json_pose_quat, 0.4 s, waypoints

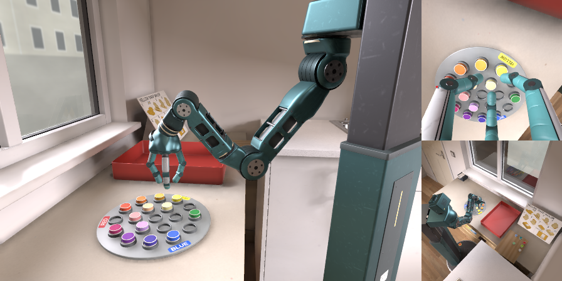R 286 418 904, 0 0 -100, -85 -53 0, 37, tips 0 -27 153, 24 14 153, -23 13 153. Base. Camera -394 735 1239, 79 -55 -27, -58 -82 -1
{"arm": {"position": [0.286, 0.418, 0.904], "rotation": [0.002, -0.876, 0.483, 0.001], "gripper": 0.037, "thumb": [0.000, -0.027, 0.153], "index": [0.024, 0.014, 0.153], "middle": [-0.023, 0.013, 0.153]}, "base": [0.000, 0.000, 0.000]}

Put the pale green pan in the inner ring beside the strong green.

{"arm": {"position": [0.419, 0.322, 0.937], "rotation": [-0.002, -0.780, 0.625, -0.001], "index": [0.023, 0.013, 0.153], "middle": [-0.023, 0.014, 0.153]}}
